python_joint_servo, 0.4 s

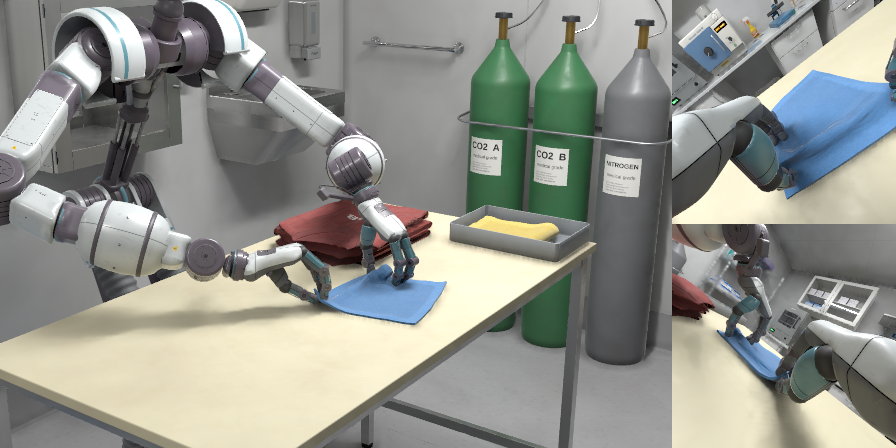R joints 58 60 -62 101 30 7 30, 732 -208 31, 50 44 -75, 56 50 67, 2, tips 20 44 153, 30 66 155, 6 68 154. L joints 72 26 -63 97 23 -77 56, 771 -5 22, 2 0 -100, -100 8 -2, 55, tips 21 -20 153, 30 -95 155, 6 -95 154. Torso joints 471. Base. Camera 1875 -1728 764, -56 78 -29, 81 58 0
right.servo_j([1.013, 1.055, -1.084, 1.758, 0.519, 0.116, 0.520])
right.gripper.move(0.002)
right.move_thumb(0.020, 0.044, 0.153)
right.move_index(0.030, 0.066, 0.155)
right.move_middle(0.006, 0.068, 0.154)
left.servo_j([1.262, 0.447, -1.096, 1.700, 0.394, -1.349, 0.973])
left.gripper.move(0.055)
left.move_thumb(0.021, -0.020, 0.153)
left.move_index(0.030, -0.095, 0.155)
left.move_middle(0.006, -0.095, 0.154)
torso.move(0.471)
base.move(0.000, 0.000, 0.000)

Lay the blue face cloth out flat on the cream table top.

right.servo_j([1.028, 1.050, -1.092, 1.757, 0.519, 0.107, 0.526])
right.gripper.move(0.029)
right.move_thumb(0.021, 0.033, 0.153)
right.move_index(0.030, 0.083, 0.154)
right.move_middle(0.006, 0.082, 0.154)
left.servo_j([1.260, 0.448, -1.098, 1.699, 0.390, -1.344, 0.975])
left.gripper.move(0.054)
left.move_thumb(0.022, -0.021, 0.153)
left.move_middle(0.006, -0.095, 0.155)
